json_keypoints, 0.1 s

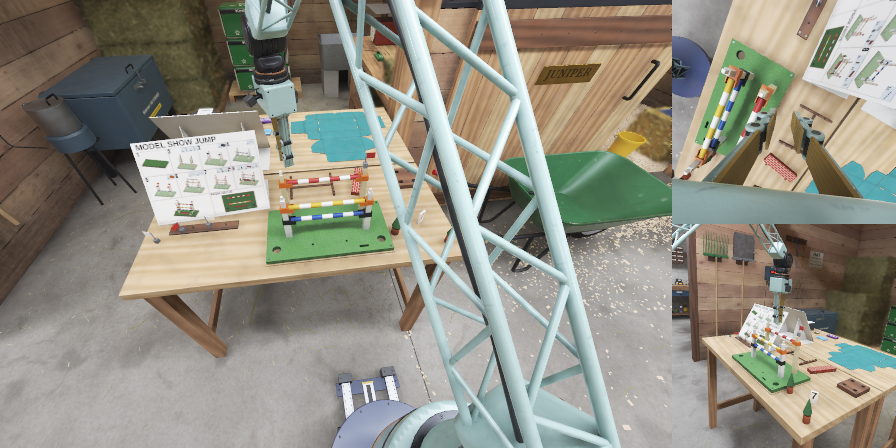R 798 408 253, -1 -1 -100, 86 50 -1, 30. Base. Camera 59 213 754, 66 3 -75, 4 -100 0
{"arm": {"points": [798.7, 409.5, 372.9, 776.0, 395.2, 253.2, 819.5, 420.6, 252.5]}, "base": [0.0, 0.0, 0.000]}

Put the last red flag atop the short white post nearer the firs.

{"arm": {"points": [795.5, 468.9, 358.4, 775.4, 454.2, 238.4, 815.5, 484.7, 238.5]}}
